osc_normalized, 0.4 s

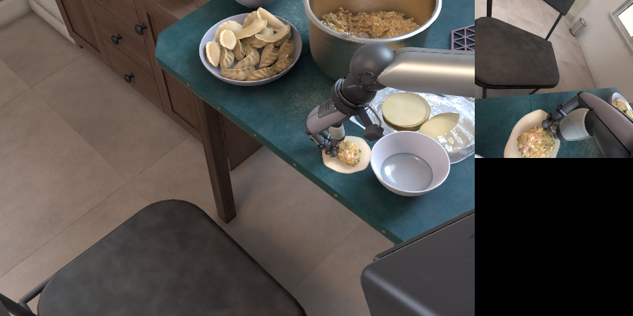R 478 -302 733, -20 -14 -97, 80 55 -24, 0, tips 11 41 102, 18 37 104, 2 40 104, -10 38 102. Camera 99 190 1519, 49 -37 -79, -68 -73 -8

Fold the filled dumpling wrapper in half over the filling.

[0.017, -0.003, -0.013, 0.001, 0.001, 0.014, 1.00, 0.000, 0.000, 0.000, 0.000, 0.000, 0.000, 0.000, 0.000, 0.000, 0.000, 0.000, 0.000]
